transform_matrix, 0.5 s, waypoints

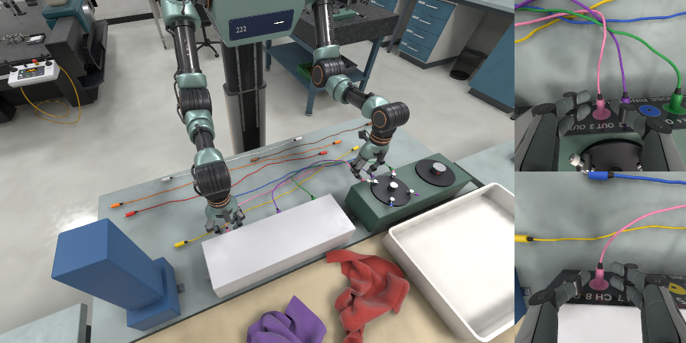R 586 -315 925, 1 0 -100, -11 99 0, 27, tips 0 -23 145, 12 22 147, -12 22 147. L 579 197 934, 3 -1 -100, 14 99 0, 27, tips 0 23 145, 12 -22 147, -12 -22 147. Base. Camera 934 -335 1571, -61 22 -76, 38 93 -3
right matrix: -0.994 -0.108 0.011 0.586 -0.108 0.994 0.000 -0.315 -0.011 -0.001 -1.000 0.925; gripper: 0.027; thumb: 0.000 -0.023 0.145; index: 0.012 0.022 0.147; middle: -0.012 0.022 0.147
left matrix: -0.990 0.138 0.027 0.579 0.138 0.990 -0.006 0.197 -0.028 -0.003 -1.000 0.934; gripper: 0.027; thumb: 0.000 0.023 0.145; index: 0.012 -0.022 0.147; middle: -0.012 -0.022 0.147
base: 0.000 0.000 0.000

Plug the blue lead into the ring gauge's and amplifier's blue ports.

right matrix: -0.929 0.371 0.003 0.532 0.371 0.929 -0.002 -0.315 -0.004 -0.001 -1.000 0.955; gripper: 0.028; middle: -0.012 0.022 0.146
left matrix: -0.939 -0.342 0.020 0.513 -0.343 0.940 0.002 0.264 -0.020 -0.005 -1.000 0.954; middle: -0.012 -0.022 0.146
